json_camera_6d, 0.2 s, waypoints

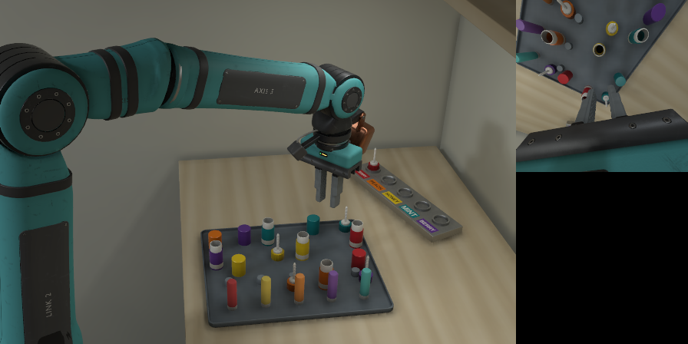R 136 50 1309, 0 86 51, -77 -33 55, 22. Camera 823, 0 -86 -51
{"arm": {"position": [0.136, 0.050, 1.309], "rotation": [-0.642, 0.392, -0.659, -0.767, -0.328, 0.552], "gripper": 0.022}}

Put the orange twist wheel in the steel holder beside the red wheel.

{"arm": {"position": [0.104, 0.091, 1.261], "rotation": [-0.593, 0.411, -0.693, -0.805, -0.304, 0.509], "gripper": 0.022}}
